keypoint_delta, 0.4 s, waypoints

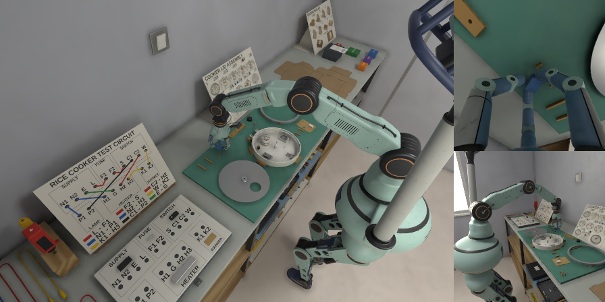R 1 921 868, 1 100 5, -25 5 -97, 22, tips 0 -17 145, 20 8 147, -18 7 146. Base. Camera 967, 3 74 67, 100 -4 0

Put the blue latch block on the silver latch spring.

R510502491504478554516494582t500500500i492498497m508499497 B500500500
